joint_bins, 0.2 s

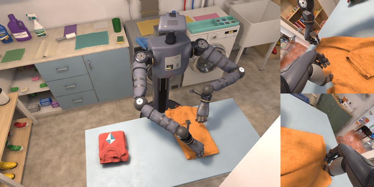R joints 71 19 -78 59 83 -48 -19, 679 -39 44, 1 2 -100, 61 79 3, 8, tips 15 36 124, 21 58 125, 4 59 125, -12 58 122, -28 61 109. L joints 61 43 -76 121 46 -68 43, 471 72 78, -2 1 -100, -82 58 2, 29, tips 15 -25 124, 21 -69 125, 4 -69 125, -13 -69 121, -28 -72 110. Torso joints 671. Base. Camera 1121 -456 1237, -65 13 -75, 26 96 -6

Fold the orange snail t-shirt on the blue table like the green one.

129 131 127 131 127 125 130 21 128 128 128 128 128 128 128 128 128 128 128 128 128 128 128 129 124 134 111 125 128 134 89 128 129 128 128 128 128 128 127 128 128 127 128 128 128 128 128 128 128 128
